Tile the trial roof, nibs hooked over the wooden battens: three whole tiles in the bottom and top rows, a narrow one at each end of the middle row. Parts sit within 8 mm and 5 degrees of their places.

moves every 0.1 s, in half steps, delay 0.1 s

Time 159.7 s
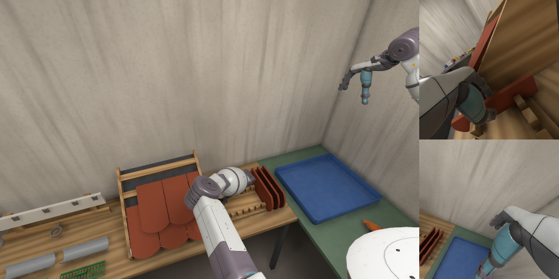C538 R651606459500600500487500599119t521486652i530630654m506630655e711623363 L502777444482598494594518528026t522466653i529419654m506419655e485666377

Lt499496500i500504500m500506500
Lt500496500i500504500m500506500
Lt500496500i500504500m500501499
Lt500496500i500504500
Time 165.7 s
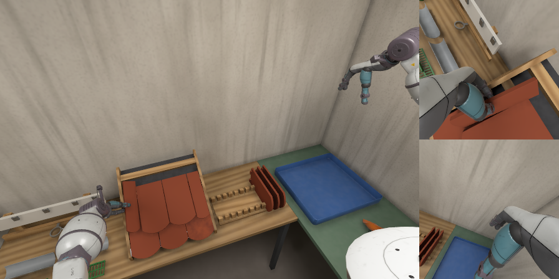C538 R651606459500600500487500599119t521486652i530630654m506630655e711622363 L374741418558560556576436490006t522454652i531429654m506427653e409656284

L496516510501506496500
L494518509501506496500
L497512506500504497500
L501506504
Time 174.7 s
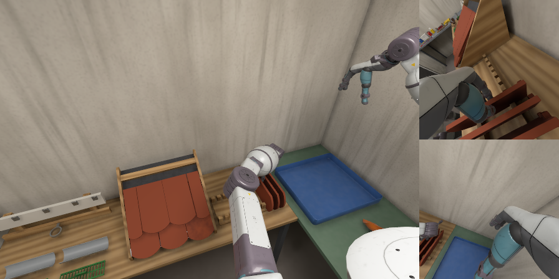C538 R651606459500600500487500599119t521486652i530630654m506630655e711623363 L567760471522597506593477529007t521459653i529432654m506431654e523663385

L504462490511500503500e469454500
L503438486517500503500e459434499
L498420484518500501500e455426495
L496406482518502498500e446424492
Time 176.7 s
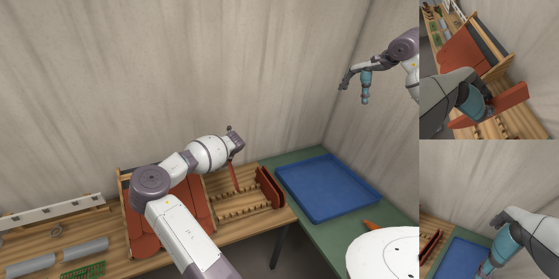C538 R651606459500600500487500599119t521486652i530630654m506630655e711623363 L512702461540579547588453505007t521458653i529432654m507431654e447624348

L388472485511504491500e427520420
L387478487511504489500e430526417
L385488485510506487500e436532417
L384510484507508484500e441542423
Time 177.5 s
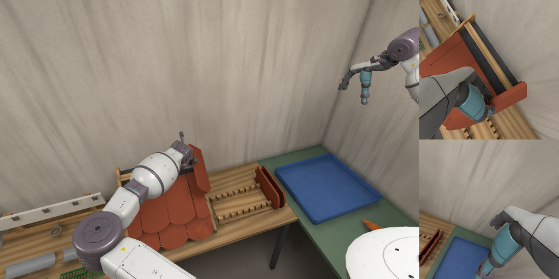C538 R651606459500600500487500599119t521486652i530630654m506630655e711623363 L465700456556564552579439490007t521459653i529432654m507431654e420636316

L442514491504504490500
L472502495503502494500
L493496496503500497500
L503496497
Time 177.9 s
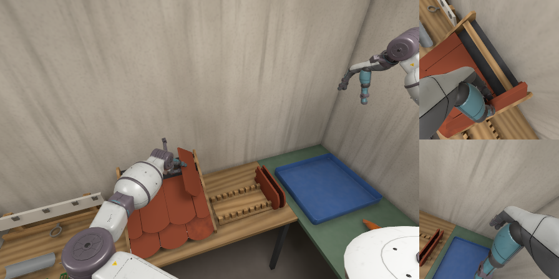C538 R651605459500600500487500599119t521486652i530630654m506630655e711623363 L451704454562559551574434486007t521459653i529432654m507431654e417641310

hold
hold
hold
L492512503504506484500
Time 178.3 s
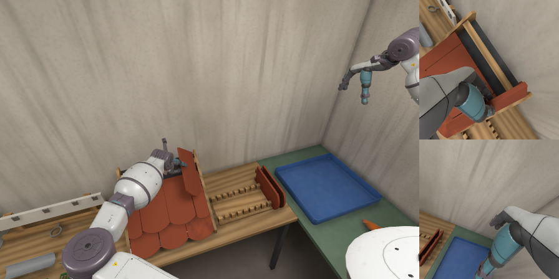C538 R651606459500600500487500599119t521486652i530630654m506630655e711623363 L452704454562559551574434486007t521459653i529432654m507431654e417641310

L482526510507510473500
L470536513508512469500t506472489
L470532516508512469500
L472532514508512469500
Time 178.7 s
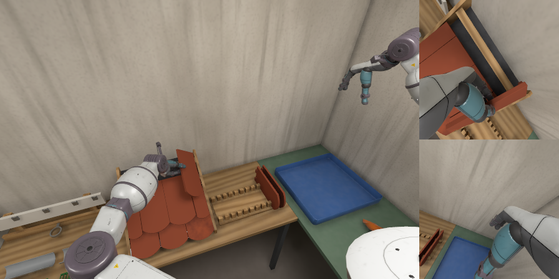C538 R651606459500600500487500599119t521486652i530630654m506630655e711623363 L449709456573549549563425480007t521459653i529432654m507431654e416647310

L476530513508512472500
L486526511507508482500
L494520511
L496516507500496503500e506496511
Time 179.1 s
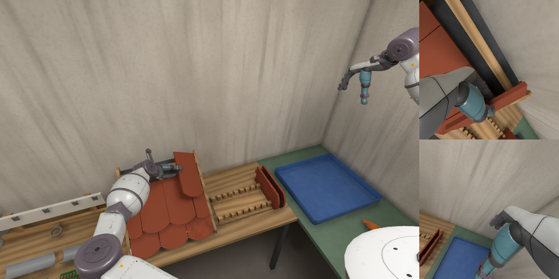C538 R651606459500600500487500599119t521486652i530630654m506630655e711623363 L445716459583533544548417472007t522459653i529432654m507431654e417655313

L490514504499494510500
L483518506499494510500
L479534507499496510500
L482538510499496510500
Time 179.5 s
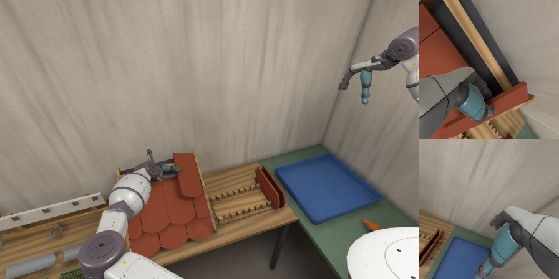C538 R651605459500600500487500599119t521486652i530630654m506630655e711622363 L442720461580538546553419473006t522458653i529432655m507431654e418654315

L489532511500496508500t505475491i499520491
L494526506499494510500
L500518500497494511500t505478492i500522490m500514493
L503506497497496509500
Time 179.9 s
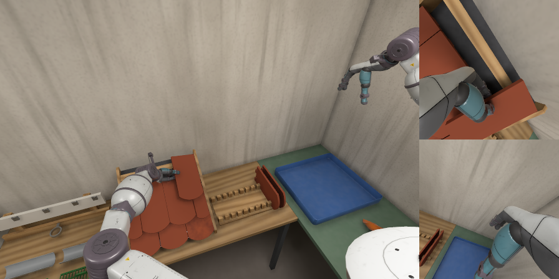C538 R651606459500600500487500599119t521486652i530630654m506630655e711622363 L439728463577543548559423475005t521455651i527430655m507429655e419656317

hold
hold
L500500503
L500500503499498504500t504484495i501518493m500511494
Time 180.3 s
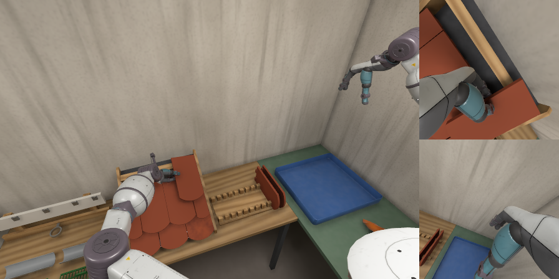C538 R651606459500600500487500599119t521486652i530630654m506630655e711622363 L439729462575546548561425477005t521455651i528429655m506429656e419655317

L500500503t501495499i501506498m500504498
L499500501497498506500t500501500i499500500m501500500
L497504503496496507500i499500500m501500500
L497504506497494509500t500501500i499500500m500499500
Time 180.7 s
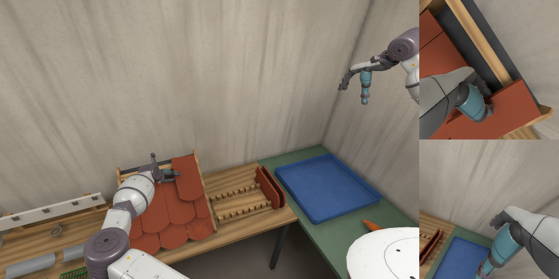C538 R651606459500600500487500599119t521486652i530630654m506630655e711622363 L439729462573548548563426478008t521456651i529427656m505428656e420655318

L500498514497492511500t501501500i500500499
L500488523496492516500t501502500i500498499m500496499e513468524
L499476538496492516500t501507500i500491499m501490499
L497474545496492513500t501512501i501488499m501489498
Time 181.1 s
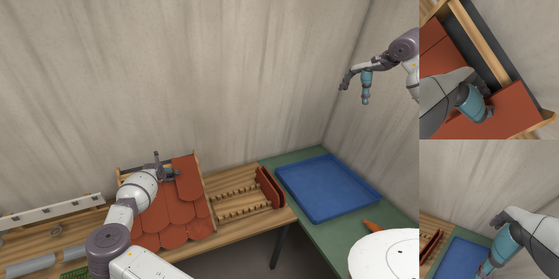C538 R651606458500600500487500599119t521486652i530630654m506630655e711623363 L439729464567555550570430483012t521459652i528426655m505427656e421651321

L499486535499494510500t500509501i502490499m501487498
L502502521499498507500t500504501i502497499m501492498
L503514506500498506500t500499501i502503500
L501520496499498504500i501506500m500501499
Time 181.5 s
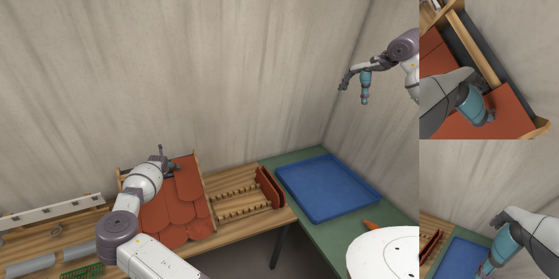C538 R651606460500600500487500599119t521486652i530630654m506630655e711623363 L438727472561560551575435487036t521469653i529412654m506412654e425648328

L501516493i500507500m499503500
L501506496t500499500i500507499m499505501
Li499507499m500505501
Lm500505501
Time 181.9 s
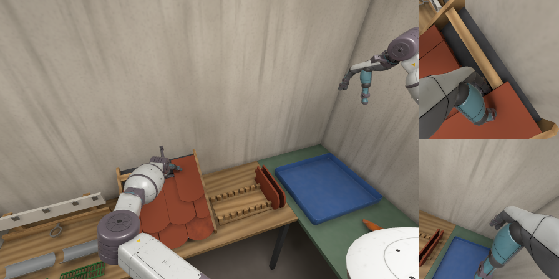C538 R651605459500600500487500599119t521486652i530630654m506630655e711622363 L438730471559562552576436488033t522467653i531415655m506414654e426649328

L497498497i499507499
L476494493500496503500m500503500
L456490488499494507500e496486493
L457474480497492514500i500504498
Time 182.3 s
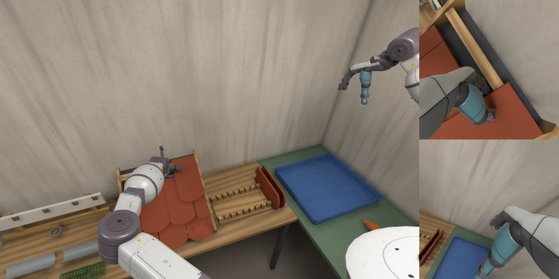C538 R651606459500600500487500599119t521486652i530630654m506630655e711623363 L437731471559562552577437489028t522467653i530418655m506418655e425649328

L476460473496490518500i500502499m500500499
L500452472493488521500i500497501m500499500
L521448476492490520500i500496501
L549448487493494513500
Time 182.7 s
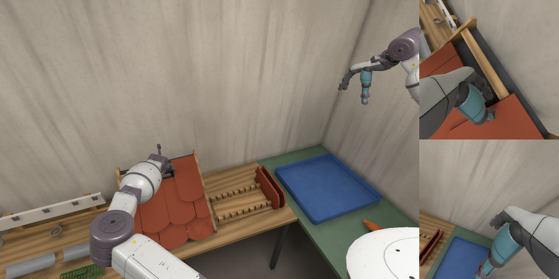C538 R651606459500600500487500599119t521486652i530630654m506630655e711623363 L430724466547570554584446496026t522467653i530421654m506419654e424642324

L575456492493498507500i500498500e513462510
L595476492483498506500e529460534
L603494492473496507500e544462558
L602510491466496512500e557468573
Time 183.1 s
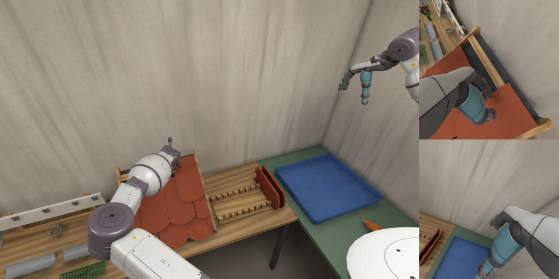C538 R651605459500600500487500599119t521486652i530630654m506630655e711622363 L443715463540576551588452502028t522466653i530418654m506418655e426634327

L599518491462496513500e567474583
L598520492462496513500e577478587
L600526492460494512500e585488590
L606522495465496510500e591494590
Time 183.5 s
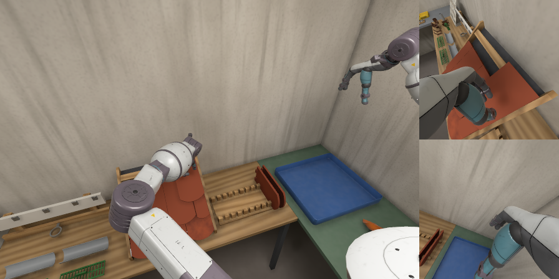C538 R651606459500600500487500599119t521486652i530630654m506630655e711623363 L463719460531590531591462516028t522466653i530418654m506418655e439628342

L615522498468496510500e595500586
L619522502475498509500e595506577
L619522508480498506500e591512567
L616514513489498503500e584510557
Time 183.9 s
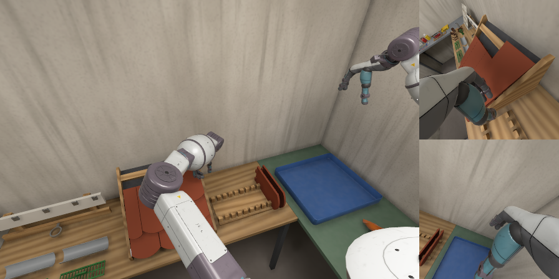C538 R651606459500600500487500599119t521486652i530630654m506630655e711623363 L486724459524596512593474527028t522466653i530418654m506418655e458628359

L616518513e577514550
L613514516e574514545
L612510520e575512540
L613512519e579516539
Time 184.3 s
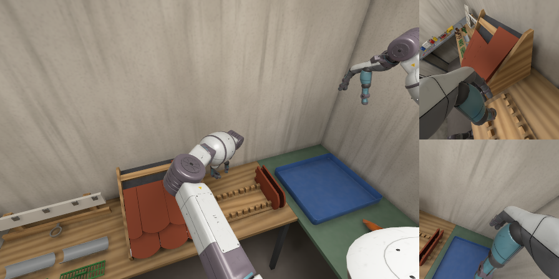C538 R651606459500600500487500599119t521486652i530630654m506630655e711622363 L510727462522597507593477529028t522466653i530418654m506418655e475630370

L613516516e581520538
L612510520500500500500e585518533
L610512519e589522532
L612514518e591526528
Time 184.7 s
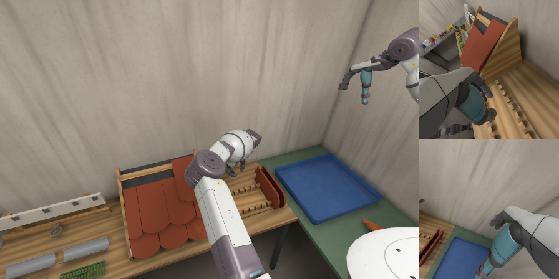C538 R651605459500600500487500599119t521486652i530630654m506630655e711622363 L534729466522597507593477529028t522466653i530418654m506418655e492634378

L613512519e594526525
L610514519e598530521
L608522516e599538516
L598536518e589556512
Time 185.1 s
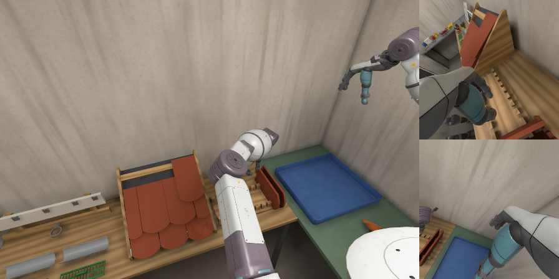C538 R651606459500600500487500599119t521486652i530630654m506630655e711623363 L557732470522597506593477529028t522466653i530418654m506418655e512640383

L582554516e575582509
L554580511e551604505
L533586510e535602498
L513578507e521586496
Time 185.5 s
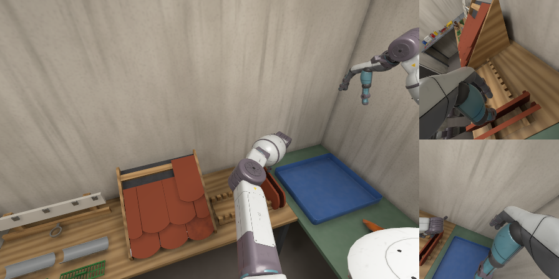C538 R652606459500600500487500599119t521486652i530630654m506630655e711623363 L575743473522597506593477529028t522466653i530418654m506418655e529656385

L504564501e511566494
L500548500e506550494
L497538500e503540494
L499526499e501526496
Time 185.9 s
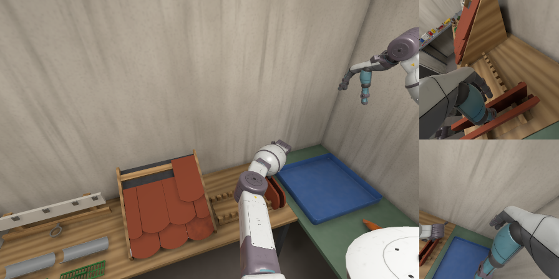C538 R651605459500600500487500599119t521486652i530630654m506630655e711622363 L577757474522597506593477529028t522466653i530418654m506418655e533671384

Le499510499
hold
hold
Lt500498500i500501500m500502500
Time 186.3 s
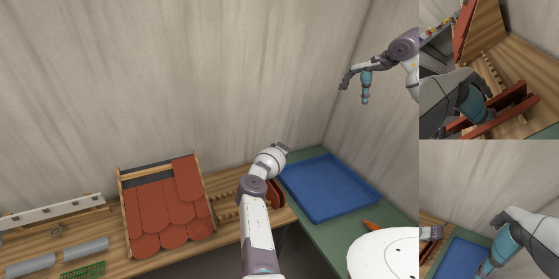C538 R651605459500600500487500599119t521486652i530630654m506630655e711622363 L577760474522597507593477529028t522466653i530418654m506418655e534674383

Lt500495500i500504500m500505500
Lm500505500
Lt500495500i500504500m500505500
Lt500496500i500505500m500505500
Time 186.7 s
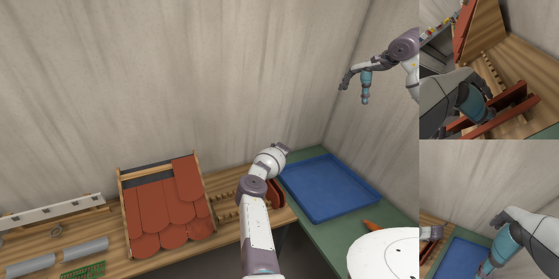C538 R651606459500600500487500599119t521486652i530630654m506630655e711622363 L577760474522597507593477529021t522463653i530421654m506422655e534674383

Lt500496500m500505500
Lt500501500i500505500m500506500
Li500505500m500506500
Li500505500m500500499
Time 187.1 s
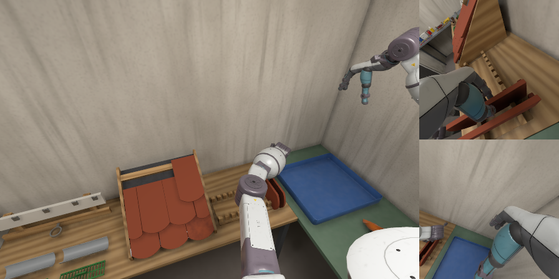C538 R651606459500600500487500599119t521486652i530630654m506630655e711622363 L577760474522597507593477529012t522460653i530426655m506428655e534674383

Li500505500
Li500505500
Lt500494499i500503499m500503500
Lt501482495i500509496m500507498
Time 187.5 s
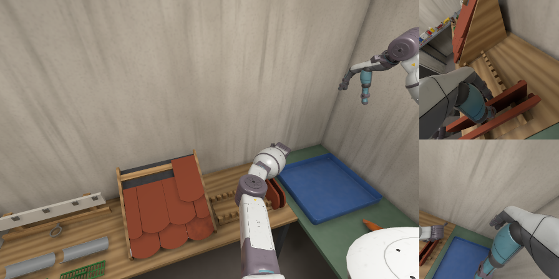C538 R651606459500600500487500599119t521486652i530630654m506630655e711622363 L577760474522597507593477529012t522462653i530431655m506428654e533674383

L500500500t503472490i499515492m500510496
L500496500t503471489i499518492m500509496
L501482496504500501500i499519492m501509496e476496502
L504462490511500503500e452492503
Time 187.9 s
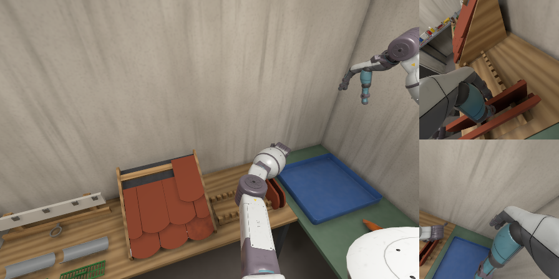C538 R651606459500600500487500599119t521486652i530630654m506630655e711622363 L577760474522597507593477529007t522459653i529431654m506431654e534674384

L503438486517500503500m501510496
L501414484518500501500t503473490m500510495
L498406482517502500500
L494406480516502496500
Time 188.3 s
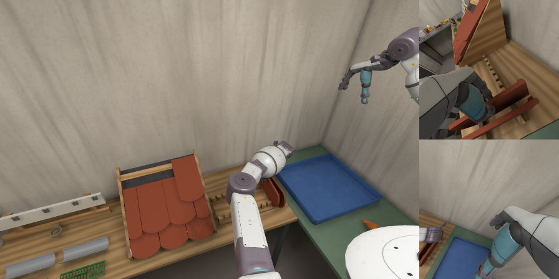C538 R651605459500600500487500599119t521486652i530630654m506630655e711622363 L577750472519597517594477526007t521459653i529431654m506430655e522670384

L490408482514502491500e428452496
L484406485514502491500e428450493
L469408483514504491500e419452488
L449416481514504491500e407460481
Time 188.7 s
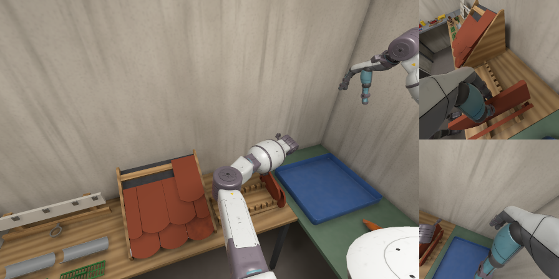C538 R652606459500600500487500599119t521486652i530630654m506630655e711622363 L576730469523593528593471521007t520458653i529432654m505430654e507660383

L425426482513502490500e392466472
L404442484513504490500e385474463
L391456485510504490500e382482454
L388460485508504491500e387486450
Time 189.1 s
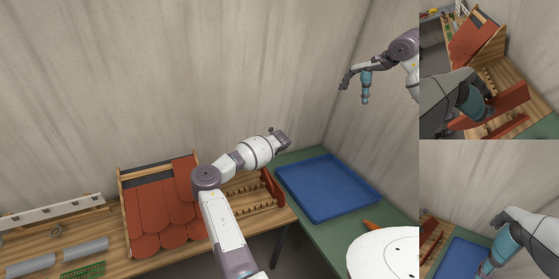C538 R652606459500600500487500599119t521486652i530630654m506630655e711623363 L562716466529588537592464516007t520458653i529432654m505430654e486653378

L390462484508504491500e391488446
L391464485510504493500e395492441
L390458487511504491500e401490436
L390460484510504493500e408492431
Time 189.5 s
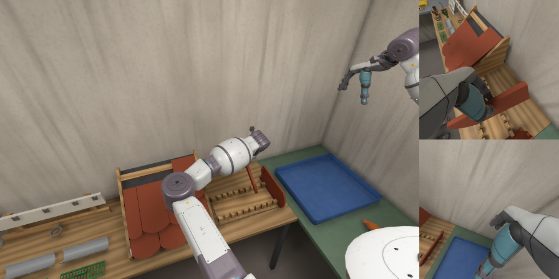C538 R651606459500600500487500599119t521486652i530630654m506630655e711623363 L539709464534584542590458510007t520458653i529432654m505430654e463651367

L388464482510502493500t506473490m501511495e412496427
L390464484511502491500e416496426
L390464487511504491500e420498424
L390464487510504493500e427500423
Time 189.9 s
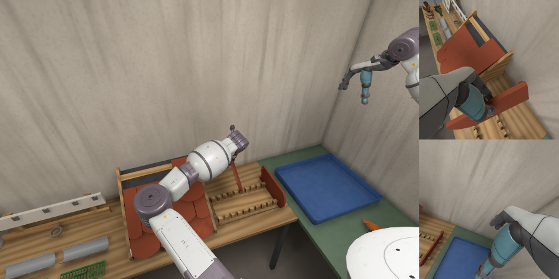C538 R651605459500600500487500599119t521486652i530630654m506630655e711622363 L516702461539579547588453505007t521458653i529431654m506430654e444649352

L388464485510504493500e433500420
L390468481510504490500e436502417
L387480478510504490500e440508418
L385488477508502491500e447512420
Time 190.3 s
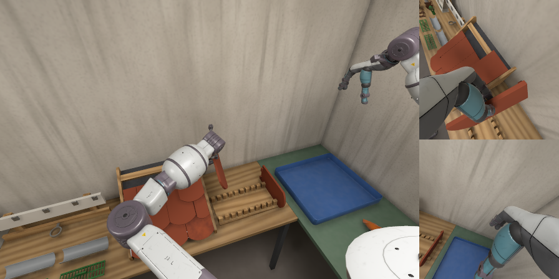C538 R651605459500600500487500599119t521486652i530630654m506630655e711622363 L493695459545573551586448499007t521458653i529432654m506430654e430649335

L385494477506504491500e453512420
L388502477506504491500e458510423
L388514474504504490500e463514427
L388512474504504490500e467514428
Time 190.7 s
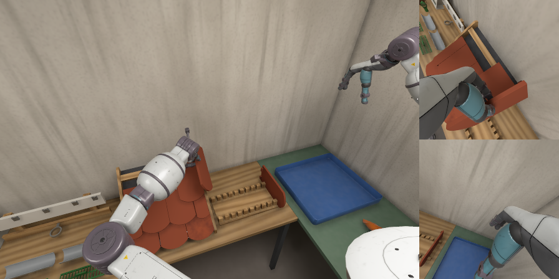C538 R651605459500600500487500599119t521486652i530630654m506630655e711622363 L469695454550569552583444494007t521458653i529432654m506431654e420652319

L388508474504504490500e473510434
L388512471504504490500e477510438
L388516471504504490500e480512444
L388512474504504490500e484510451
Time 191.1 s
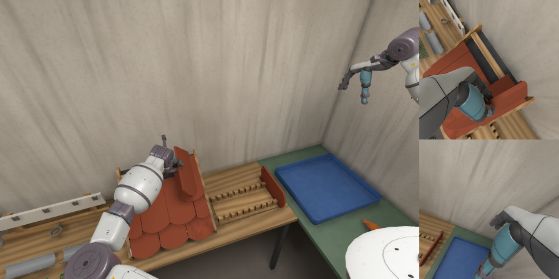C538 R651606459500600500487500599119t521486652i530630654m506630655e711622363 L446699449556564552579439491007t521459653i529432654m506431654e414655305

L390512475503504491500e488508460
L395510475504502493500e490506468
L418510478504502493500e493506476
L442504485e496504484
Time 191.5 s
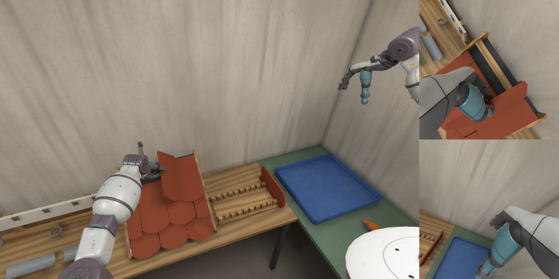C538 R651605459500600500487500599119t521486652i530630654m506630655e711622363 L423702444561560551575435487007t521459653i529432654m506431654e412656297

L473494493503500497500
L493496496
hold
hold
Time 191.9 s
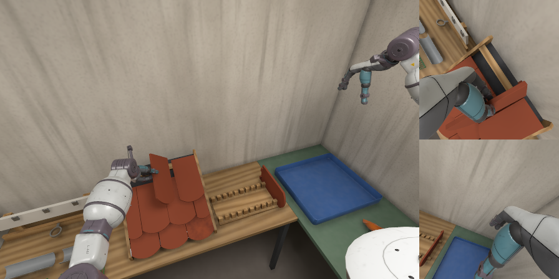C538 R651606459500600500487500599119t521486652i530630654m506630655e711622363 L415704442563559551574434486007t521459653i529432654m506431654e411657295

hold
hold
L501494496500500497500
hold
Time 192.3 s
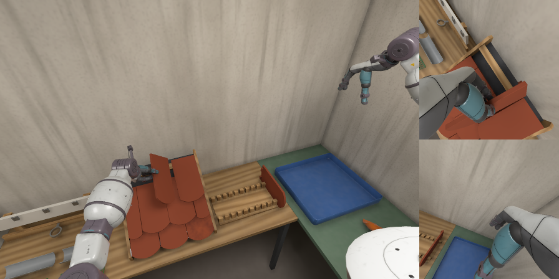C538 R651606459500600500487500599119t521486652i530630654m506630655e711622363 L415703443562559552574434486007t521459653i529432654m506431654e411657295

hold
hold
L493510504506506486500
L483528511508510474500
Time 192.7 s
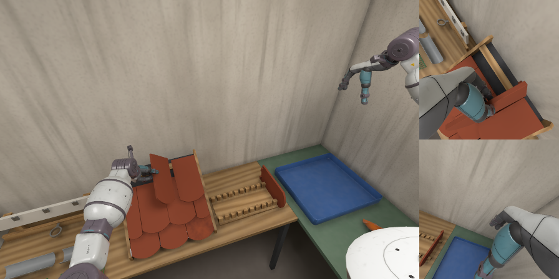C538 R651606459500600500487500599119t521486652i530630654m506630655e711622363 L415703442563559551574434486007t521459653i529432654m506431654e411657295

L476538516510512470500
L475536517511512472500
L476534516511512472500
L480534514510512473500
